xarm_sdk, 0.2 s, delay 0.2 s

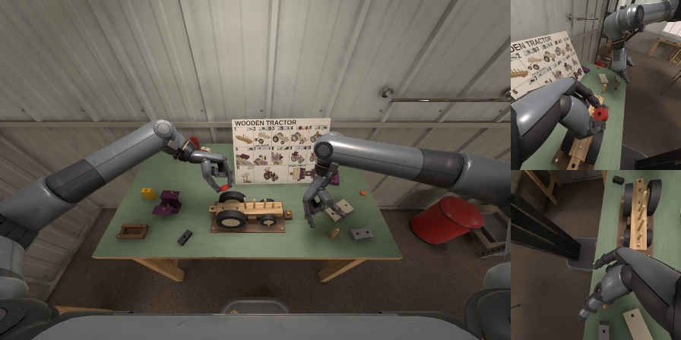R 368 -216 1013, -66 -47 -59, 4 76 -65, 57, tips 17 -4 123, 28 94 126, 6 44 75, -13 40 66. L 453 101 1063, -63 -35 -69, -57 82 10, 10, tips 16 -26 123, 25 -62 125, 6 -45 64, -14 -43 57. Base. Head 0 50. Camera 127 0 1527, 64 0 -77, 0 -100 0
right.set_servo_cartesian([367.6, -215.7, 1013.5, -132.3, -28.8, 149.1])
right.set_gripper_position(502)
right.move_thumb(16.6, -4.3, 123.4)
right.move_index(27.9, 94.2, 126.2)
right.move_middle(5.6, 43.5, 75.0)
right.move_ring(-13.1, 40.3, 66.5)
left.set_servo_cartesian([453.2, 100.6, 1063.0, 171.5, -45.9, -139.1])
left.set_gripper_position(92)
left.move_thumb(16.4, -26.5, 123.3)
left.move_index(24.9, -62.0, 124.9)
left.move_middle(5.6, -44.8, 63.7)
left.move_ring(-13.6, -43.0, 56.6)
base.move(0.0, 0.0, 0.0)
head.move(0.1, 50.0)

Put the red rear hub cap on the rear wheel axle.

right.set_servo_cartesian([383.0, -192.0, 1024.3, -128.0, -24.1, 133.2])
right.set_gripper_position(367)
right.move_thumb(16.8, 4.2, 123.3)
right.move_index(26.5, 78.1, 125.0)
right.move_middle(5.6, 43.3, 75.2)
right.move_ring(-13.0, 40.5, 66.9)
left.set_servo_cartesian([453.2, 88.1, 1078.0, 171.9, -50.8, -136.4])
left.set_gripper_position(0)
left.move_thumb(20.4, -44.5, 118.3)
left.move_index(22.9, -44.6, 118.4)
left.move_middle(5.6, -44.8, 63.6)
left.move_ring(-13.4, -42.6, 56.6)
base.move(0.1, 0.0, 0.0)
head.move(0.1, 50.1)
